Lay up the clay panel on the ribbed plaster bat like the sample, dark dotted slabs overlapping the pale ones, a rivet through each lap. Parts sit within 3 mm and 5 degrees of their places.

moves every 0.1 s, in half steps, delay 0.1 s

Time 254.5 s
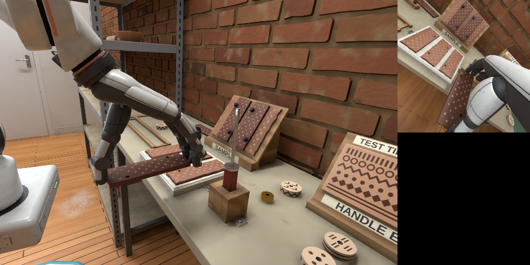C519 R477555356505600493584500555136t520476670i530660670m506661670r483656669l460653642e354462372

R522520600503500501500
R547524594
R567528581
R576528572
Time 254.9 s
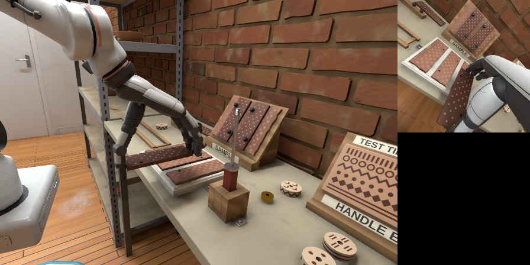C519 R483560377503600493584501554136t520476670i530660670m506661670r483656669l460653642e361461367

R575528564
R567528556
R543528536t500504501i499491503
R523524518
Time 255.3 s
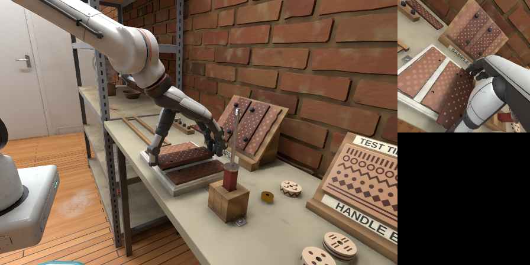C519 R497566390503600493584502554136t520476670i530660670m506661670r483656669l460653642e377460366

R508512506
hold
hold
hold
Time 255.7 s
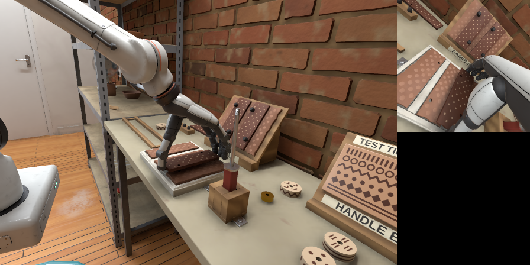C519 R499569391504600494584500554136t521476670i530660670m506661670r483656669l460653642e378460366

hold
hold
R499498498
R501500497
hold
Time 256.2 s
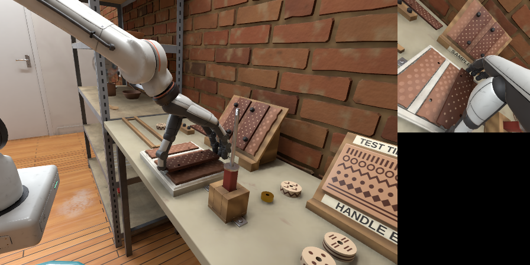C519 R499569391504600494584500555136t521476670i530660670m506661670r483656669l460653642e378460366

hold
hold
R498504501
R498510501
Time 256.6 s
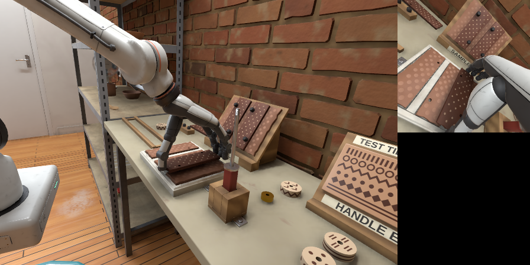C519 R499569391504600494584500554136t521476670i530660670m506661670r483656669l460653642e379460366

R498510501
hold
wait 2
Rt500502500i500495502m500499500
R500500500t500501500i500501500m500500501
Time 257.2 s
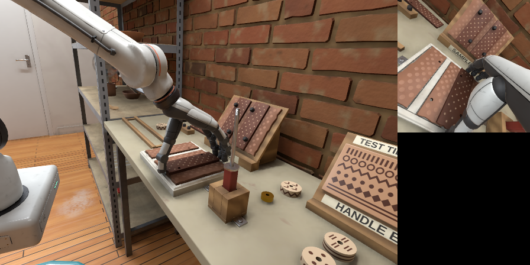C519 R499571391504600494584500554136t521476670i530660670m506661670r483656669l460653642e379460367

Rt500499499i500501499m500501499r500501499l500501499
R498496501t500498499i500502498m500502498r500502499l500502498
R498486501t498497498i500502498m500502497r500503498l500503498
R495478504500498500500t501497499i500503498m500503498r500504498l500504498
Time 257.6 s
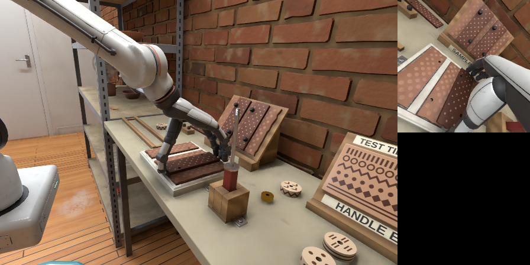C519 R499571391504600494584500554136t521474668i530662668m506663669r483657668l460654641e379460366

R483474525500488500500t499496498r500507495l500506495
R467476548501480502500t500496498r500507495l500506495
R455484569500472500500t498497498
R448494580500466500500t501498499
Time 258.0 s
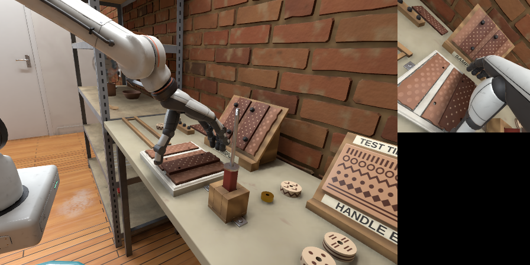C519 R493565401505600494576500565136t520469666i530665667m506665667r483665663l460661636e374460366

R450498586501462502500
R456500586501462502500
R467500585503464501500
R477500583503464501500
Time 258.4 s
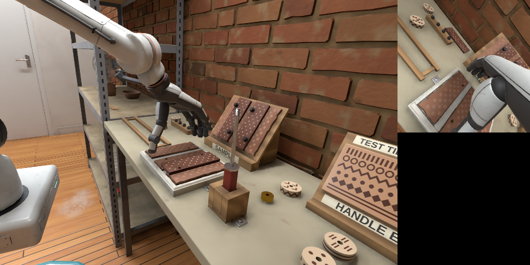C519 R485565417506600494557501582136t521468666i530665667m506665667r483666662l460662635e374460367

R487500582503462501500
R493500580503462501500
R498498578503464501500
R502498577503464501500
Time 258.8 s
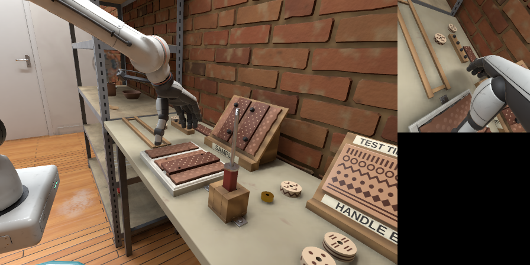C519 R482565437507600496529501596136t521468666i530665667m506665667r483666662l460662635e384461371

R505500578503464501500
R508500577503464501500
R512500576504464501500
R517500577504464501500
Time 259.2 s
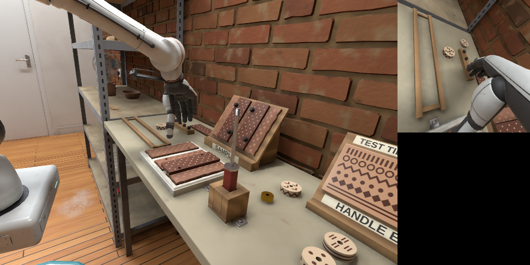C519 R484565454507600499502501600136t521468666i530665667m506665667r483666662l460662635e397464378

R520502575502464499500
R526502574502464499500
R534502573503464501500
R545504567503466501500
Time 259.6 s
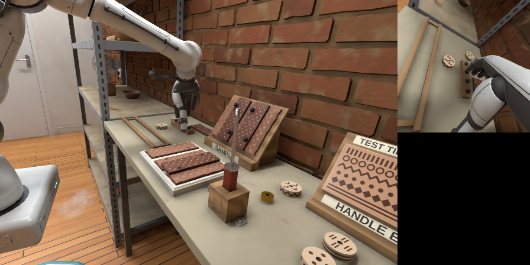C519 R489566471507600501474501597136t521468666i530665667m506665667r483666662l460662635e412473389

R553506559502470499500
R556506549502474499500
R557506540502478499500
R555508526502484499500
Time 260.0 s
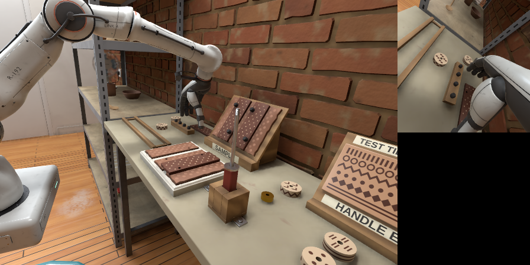C519 R499567481506600502456501590136t521468666i530665667m506665667r483666662l460662635e429490400

R554506516502488499500
R552504510502490499500
R542506507501494497500
R533506504501496497500
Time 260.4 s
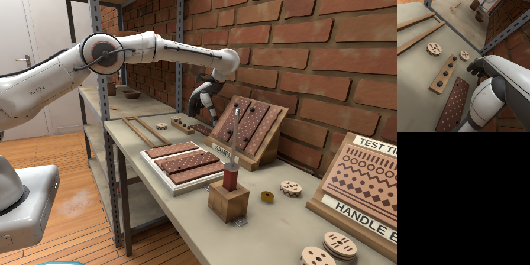C519 R511569486506600503447500585136t521468666i530665667m506665667r483666662l460662635e440509406

R517500501
hold
hold
hold
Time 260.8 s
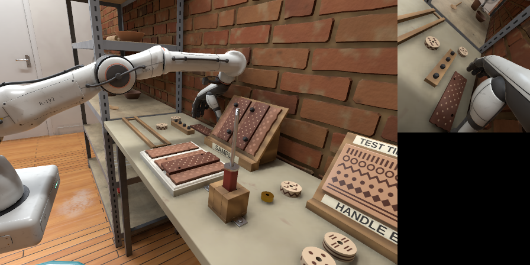C519 R514570486507600504446500584136t521468666i530665667m506665667r483666662l460662635e443514407

hold
hold
R497496497
hold
hold
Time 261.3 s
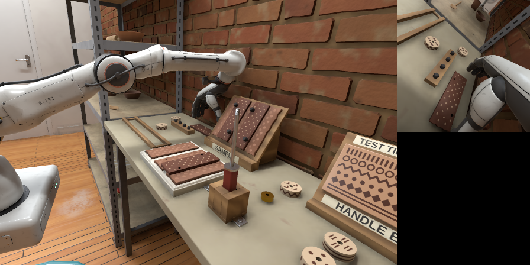C519 R514569486507600504446500584136t521468666i530665667m506665667r483666662l460662635e443513407

hold
R494518496
R490536495
R492540496
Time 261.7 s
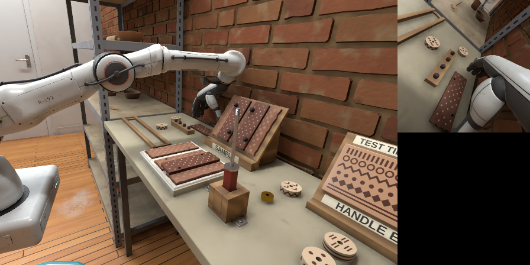C519 R513572486507600504446500584136t521468666i530665667m506665667r483666662l460662635e441511406

R495532497
R497526497
R499520498
R499510498t500500499
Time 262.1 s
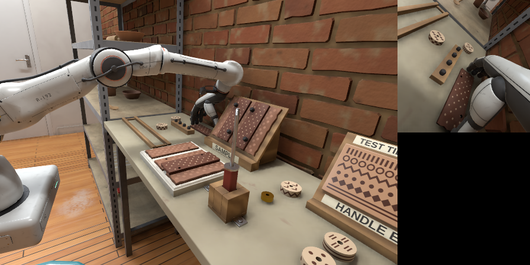C519 R512579486506600505446500584136t521468666i530665667m506665667r483666662l460662635e441510406

Rm499501500
R499508498
hold
Rt500502502i500497502m499499502r500497502l500496503
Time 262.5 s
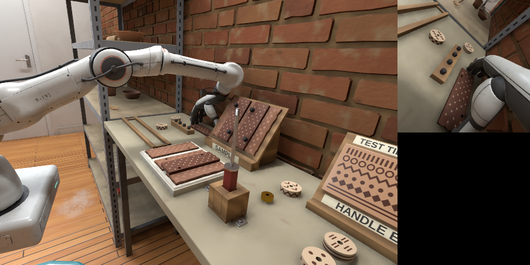C519 R512579486506600506446499584136t521468665i530665667m506666667r483666662l460662635e441510406

Rt500508506i500494504m499493506r500495504l500494505
Rt500510507m499490508r500495504l500494505
Rt500505503i500494504m499495504r500495504l499496503
Rt500505502i500495504m499492504r500494503
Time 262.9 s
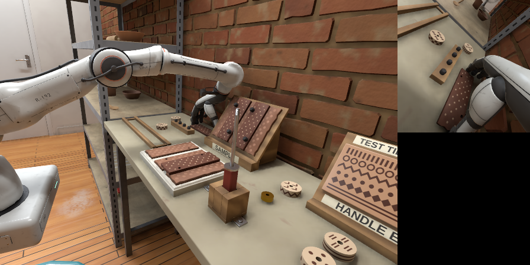C519 R512579486506600506446498584136t521471669i530660670m506664671r483661666l460655641e441510405

Ri500499500m500491503
Rt500505502
Rt500508504
Rt500508503i500494503m499495501r499496503l500497502
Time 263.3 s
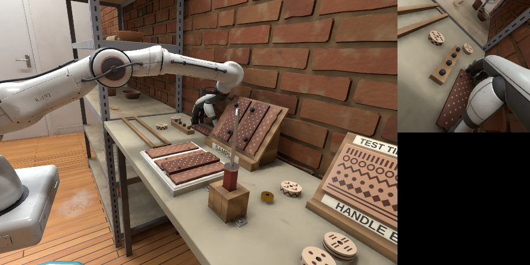C519 R512578486506600506446498584136t521471668i530659671m506663671r483656669l460653642e441510406

Rt500512503i500492504m499494501
Rt500515504i500491505m499492502r500497502
R499510496
R499508496m500493502
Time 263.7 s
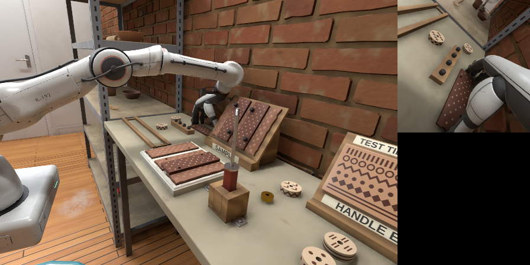C519 R512578486506600506446499584136t521474669i530659672m505661671r482652671l460650644e441510406

R499506496t501511503i499489503
R497500499
R497490499i499489503
R494476496
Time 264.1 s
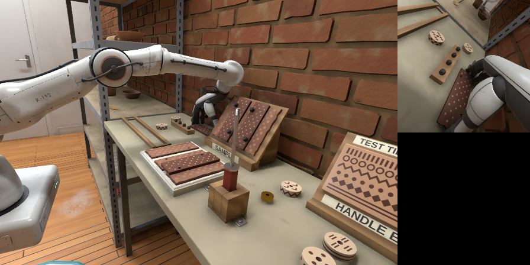C519 R513578486506600505446499584136t522477671i530660671m505661671r482652671l460650644e441510406

R480452490500506500500t498508502
R461434483500514500500
R444436478500520500500
R437452474500522500500
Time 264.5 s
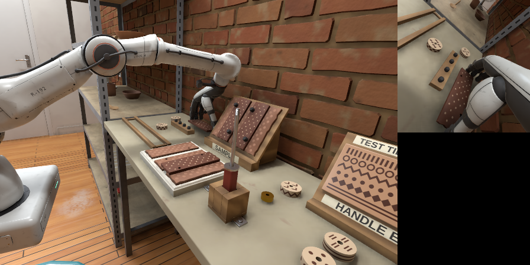C519 R507568484507600504452500588136t522477671i530661671m506661672r482652671l460650644e432494401

R435460469500524500500
R431460464500528500500
R429458458500532500500
R433464450501534502500
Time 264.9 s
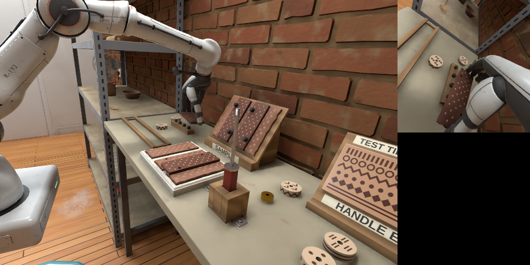C519 R493560477508600503471500596136t522477671i530661671m506661672r482652671l460650644e413474391

R442472445499536503500t498507502i500488505m501494502
R452480442499536503500
R460482442498536501500
R468488439498536501500
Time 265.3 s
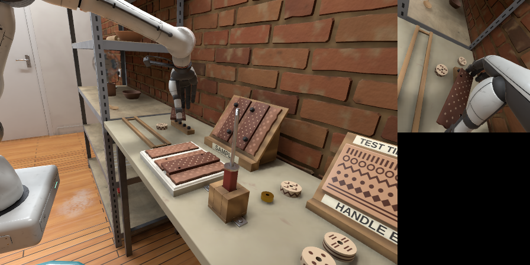C519 R481554464508600500502500600136t521476671i531660672m506660672r482652671l460650644e394464379

R471492436500536500500
R474496435500536500500
R479496435498536501500
R485500433498536501500i498488504
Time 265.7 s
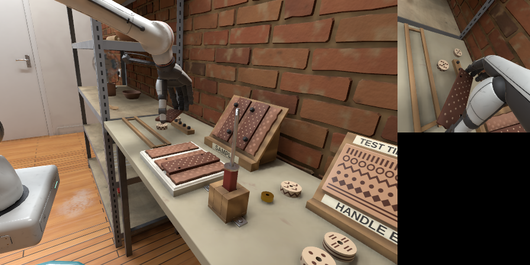C519 R475554450507600498530499595136t521476671i531660672m506660672r482652671l460650644e379460370

R490502432498536501500
R496506430498534501500
R502508430498536501500
R511514425498536501500i499490504
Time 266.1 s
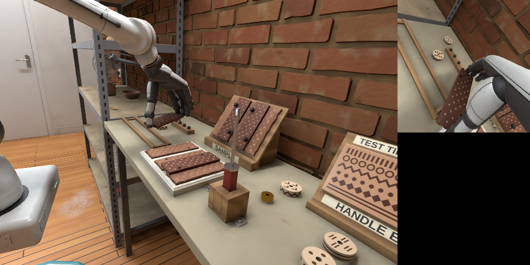C519 R474555435506600497555499583136t521476671i530659672m506660672r482652671l460650644e367460364

R523520423498536501500
R537528419498536501500i499488504
R549532417497534499500
R550536423497532499500
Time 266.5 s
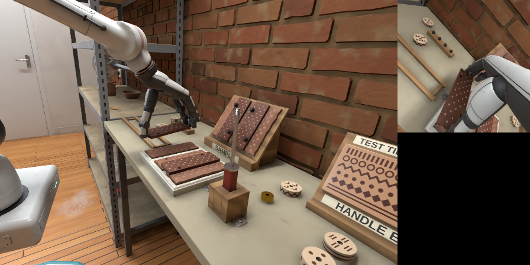C519 R480560420505600496574499568136t521476671i530659672m506660672r483652671l460650644e365460364

R545536431496528499500i499490504
R529532455496516499500
R516524478497508499500t500508502i499488504m501495501
R506514492
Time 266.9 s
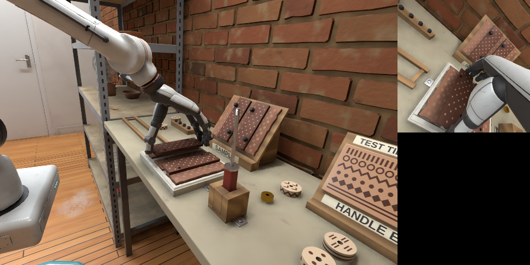C519 R488568408503600495585500553136t521476671i530659672m506660672r483652671l460650644e370460366

Ri499490504
hold
Ri499488504
hold
